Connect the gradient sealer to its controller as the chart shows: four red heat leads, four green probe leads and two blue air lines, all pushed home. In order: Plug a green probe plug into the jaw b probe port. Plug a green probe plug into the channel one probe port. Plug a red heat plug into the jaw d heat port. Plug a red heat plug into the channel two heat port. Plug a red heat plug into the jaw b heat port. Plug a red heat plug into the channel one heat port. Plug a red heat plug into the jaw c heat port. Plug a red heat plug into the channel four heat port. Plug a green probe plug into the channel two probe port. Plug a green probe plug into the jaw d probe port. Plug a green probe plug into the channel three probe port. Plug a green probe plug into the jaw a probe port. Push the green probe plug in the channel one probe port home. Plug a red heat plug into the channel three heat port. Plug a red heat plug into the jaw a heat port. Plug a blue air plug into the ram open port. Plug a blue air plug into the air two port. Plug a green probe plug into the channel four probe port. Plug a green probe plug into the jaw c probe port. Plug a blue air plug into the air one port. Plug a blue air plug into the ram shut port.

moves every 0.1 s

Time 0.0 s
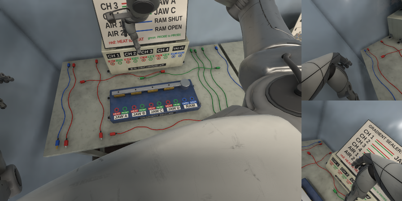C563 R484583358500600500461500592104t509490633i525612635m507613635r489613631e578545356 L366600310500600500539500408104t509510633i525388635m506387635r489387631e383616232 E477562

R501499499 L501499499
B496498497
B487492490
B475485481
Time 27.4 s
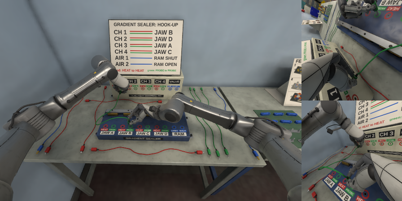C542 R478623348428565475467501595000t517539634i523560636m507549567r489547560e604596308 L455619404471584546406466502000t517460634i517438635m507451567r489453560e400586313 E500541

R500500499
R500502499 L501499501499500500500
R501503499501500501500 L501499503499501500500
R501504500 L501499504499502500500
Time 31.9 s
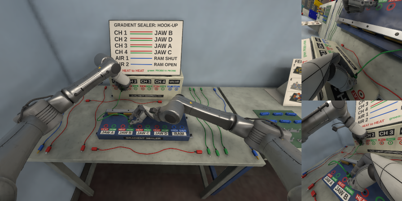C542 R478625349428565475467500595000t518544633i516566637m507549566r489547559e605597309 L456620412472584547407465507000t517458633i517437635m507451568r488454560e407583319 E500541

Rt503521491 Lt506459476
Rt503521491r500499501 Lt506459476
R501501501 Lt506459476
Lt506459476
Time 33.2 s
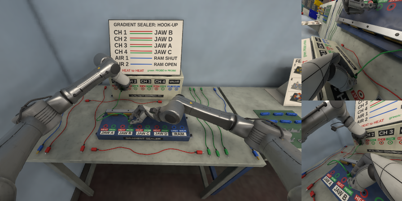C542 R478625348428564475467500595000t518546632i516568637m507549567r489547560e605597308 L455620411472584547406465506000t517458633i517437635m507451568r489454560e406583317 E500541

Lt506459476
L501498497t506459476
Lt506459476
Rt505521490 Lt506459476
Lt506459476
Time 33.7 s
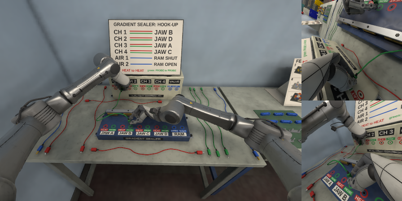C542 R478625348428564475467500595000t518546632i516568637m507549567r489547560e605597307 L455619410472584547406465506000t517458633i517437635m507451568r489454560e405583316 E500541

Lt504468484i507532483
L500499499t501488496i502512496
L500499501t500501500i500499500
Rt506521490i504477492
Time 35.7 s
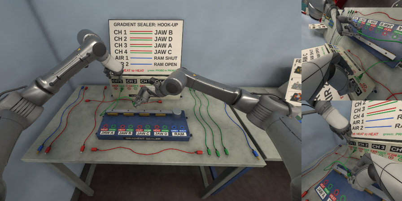C542 R485606361441574469471516594000t519549631i516569638m507548568r489547560e602575318 L450590398471585545406465505014t515471634i516428635m507454579r489457572e395571315 E500541

R513478520494501486500t507521489i505472490 L490470496
R512482518494501486500t507525486i505467487 L492475497499498500500m500499501
R512485516494501487500t508528483i503462483 L493479498499498500500
R511488514494501487500t509532480i503458479 L495483499
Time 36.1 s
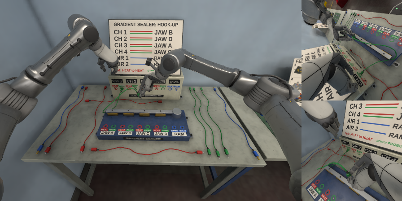C542 R491598370456582463477530593000t519549631i520569638m507548568r489547560e596561324 L446579397469585542406465502014t515471634i516428635m507453580r489457572e394564316 E500541

R511490512494501486500t510535476i506454476 L497487499498499501500
R511492511494502485500t510538473i510452474 L498491499498498501500
R511495510494502485500t510537473 L500494499
R507497506496501490500t509536474i511450473 L500496498
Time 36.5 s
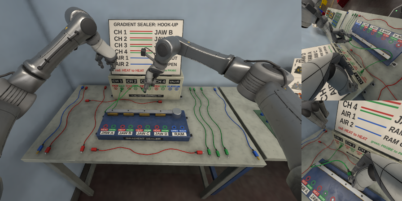C542 R497595375472585455487543589000t519553629i516572638m507548568r489547560e587552327 L445576397468586540407464501015t515471634i516428635m507453580r489457572e395561316 E500541

Rt509533476i512448473
Rt508530479i511450475
Rt508523485i509456481m500501499r500501499
Rt507517491i507464487m500501498r500501498
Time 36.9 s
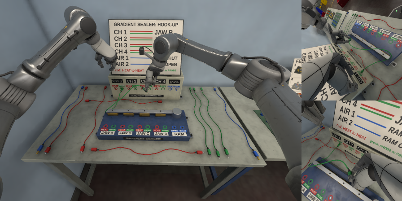C542 R497595375475585454489545589000t520553629i516572637m507549568r489547560e586550328 L445575397468586540407464501015t515471634i516428635m507453580r489457572e395561316 E500541

Rt505511495i505469491r500501499
R501499498t506513494i505470491
R501498497t506515492i505472491m500500501r500500501
Rt506517491i504474491
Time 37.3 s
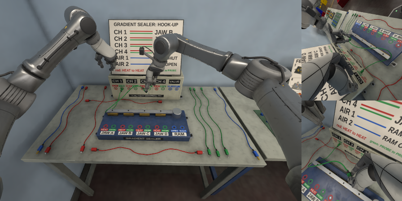C542 R497595375475585454489545589000t519549631i516569638m507549566r489547559e586550328 L445575397468586540407464501015t515471634i516428635m507453580r489457572e395561316 E500541

Rt506518491r500499501
Rt506518491
Rt506518492
Rt506518492 B500501504
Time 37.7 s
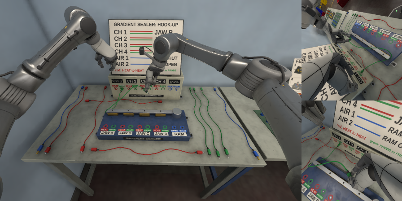C542 R497595375475585454489545589000t519549631i516569637m507549567r489547560e586550328 L445575397468586540407464501015t515471634i516428635m507453580r489457572e395561316 E500541

Rt506518492i504475492 B499504517
Rt506518491 B498508533
Rt506518491 B498511541
Rt506518491 B499510536
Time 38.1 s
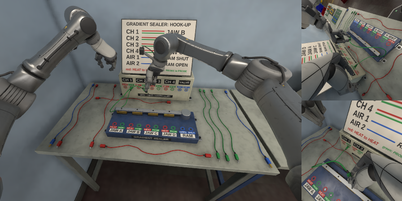C542 R497595375475585454489545589000t518548631i516569638m507549567r489547560e585550328 L445575397467586540407464501015t515471634i516428635m507453580r489457572e394561316 E500541

Rt506518491 L498500499500500500500 B500506521
Rt506518491
Rt506518491
Rt506518491
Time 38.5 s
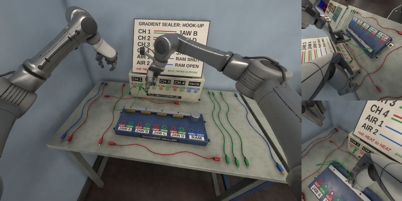C542 R498595375475585454489545589000t518549631i516569638m507549567r489547560e587550328 L445575397467586540407464501015t515471634i516428635m507453580r489457572e396561317 E500541

Rt506518491
Rt506518491
Rt506518491
Rt506518491
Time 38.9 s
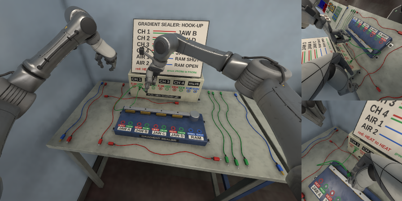C542 R497595375475585454489545589000t518549631i516569638m507549567r489547560e587550328 L445575397467586540407464501015t515471634i516428635m507453580r489457572e396561317 E500541

Rt506518491
Rt506518491
Rt506518491
R501499499500501498500t506518491 L500498498
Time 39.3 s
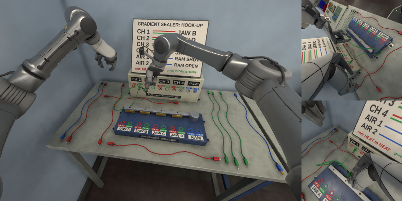C542 R497595375475585454489545589000t518549631i516569638m507549567r489547560e586550328 L445575397467586540407464501015t515471634i516428635m507453580r489457572e395561317 E500541

R504499501501503493500t506518491 L500495498
R506499502502505489500t506518491 L501492499501501500500
R508499503502506486500t507520490i505473491 L502491499
R510501503502506485500t508525487i506468488 L502491498501501499500
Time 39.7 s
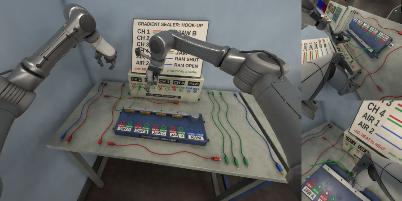C542 R500595376485589457502544590000t518549631i516569638m507549567r489547560e582545329 L445573397468586541407464502015t515471634i516428635m507453580r489457572e395559317 E500541

R512501504502506485500t508529483i507463484 L503492498
R513502505503507484500t509532480i508459481 L503492498501501500500
R515504505503507484500t509535476i510456478 L504492498
R516506504502507484500t510538473i511452474 L505493498501501500500
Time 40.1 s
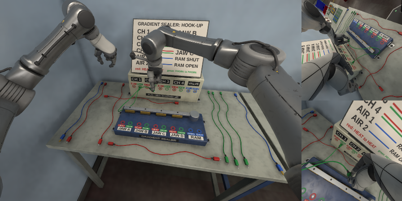C542 R506597379502592461520538590000t519550630i516570638m507549567r489547560e575539330 L446570397469585542407464503015t515471634i516428635m507453580r489457572e396558317 E500541

R517507504502507484500t509537473 L506494498
R519509505502506484500t509536474i511450473 L507494498501501499500
R521510505502506485500t509533476i512448472 L508494498
R523512505503506485500t508532477 L508495498
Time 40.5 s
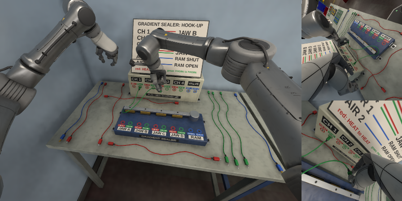C542 R515601382519590462538529588000t520554628i516573637m507549567r489547560e569537330 L449568397470585543406465503015t515471634i516428635m507453580r489457572e397557318 E500541

R525515505503506484500 L509496498501501500500
R527518506502507484500 L510497498
R529522507502507484500 L511498498501501500500
R531526507502506485500 L512500497
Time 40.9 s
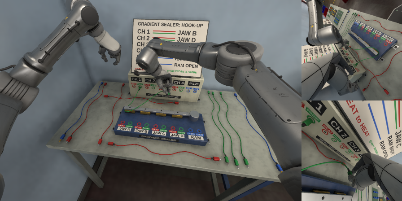C542 R527609385536585462552516584000t520554628i516573637m507549567r489547560e564540331 L453567397471585545406465504015t515471634i516428635m507453580r489457572e399557319 E500541

R532531506502506486500 L513501497501501499500
R531534505502505487500 L512501498
R525534503502504489500 L510501498
R520532502502503493500 L508500497
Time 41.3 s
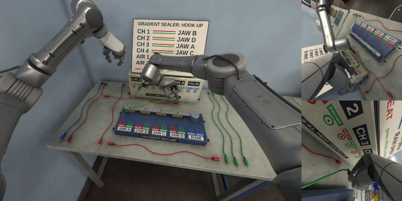C542 R540623388548578460561504580000t519553629i516572637m507549567r489547560e559549331 L457568396472585545406466505015t515471634i516428635m507453580r489457572e401558320 E500541

R514529501502501496500 L506500498
R510523500501501498500
R507512500t508533477i511450474
Rt509534476
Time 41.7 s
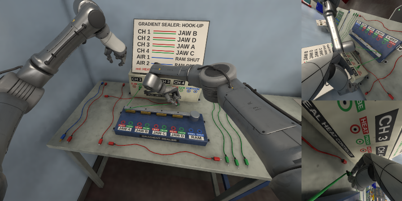C542 R543633388550577460561501579000t519551629i516571637m507549567r489547560e558555331 L459568396472585545406466505015t515471634i516428635m507453580r489457572e402558320 E500541

Rt509534476
Rt509535476 L503499498
Rt510535475
Rt510536475
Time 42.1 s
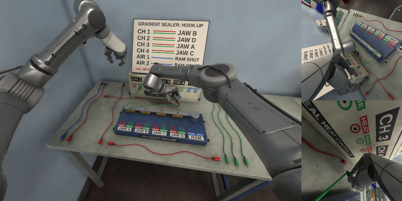C542 R543633389550577461561501579000t519550630i516571637m507549567r489547560e558555331 L459568396472585545406466505015t515471634i516428635m507453580r489457572e402558320 E500541

Rt510537474
Rt510536475
Rt510537474
Rt510537474
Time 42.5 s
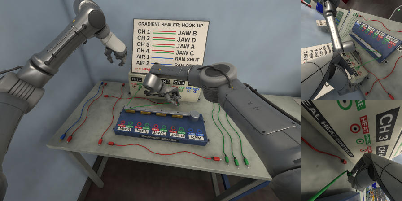C542 R543633389550577461561501579000t519550630i516571637m507549567r489547560e558555331 L459568396472585545406466505015t515471634i516428635m507453580r489457572e402558320 E500541

Rt510536475i511450475
Rt510536475
Rt510537474
Rt510537473
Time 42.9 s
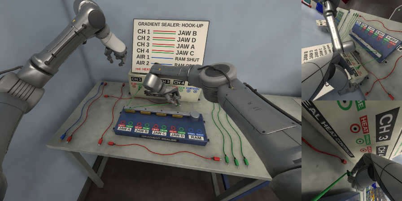C542 R543633389551577461561500579000t519550630i516571637m507549567r489547560e558555331 L459568396472585545406466505015t515471634i516428635m507453580r489457572e402558320 E500541

Rt510537473
Rt510537473
Rt510537473
Rt510536475i511450475
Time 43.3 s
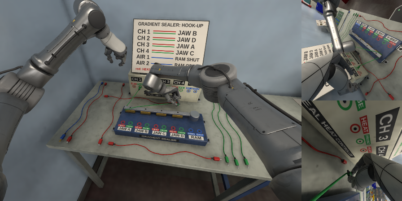C542 R543633389551577461561500579000t519550630i516571637m507549567r489547560e558555331 L459568396472585545406466505015t515471634i516428635m507453580r489457572e402558320 E500541

Rt510537474
Rt510537473
Rt510537473
Rt510536475
